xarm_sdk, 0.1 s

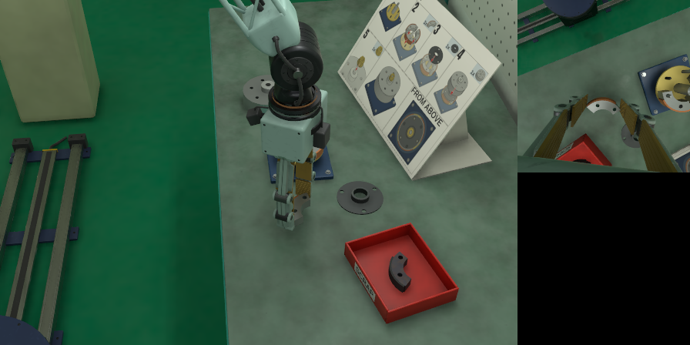R 849 -17 58, 1 0 -100, 48 87 1, 82. Camera 725 -929 999, 4 73 -68, 100 -9 -3
arm.set_servo_cartesian([849.2, -17.4, 58.4, 179.5, 0.5, 151.0])
arm.set_gripper_position(397)

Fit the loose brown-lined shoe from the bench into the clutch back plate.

arm.set_servo_cartesian([847.9, 23.2, 95.4, 179.9, 0.2, 159.0])
arm.set_gripper_position(335)
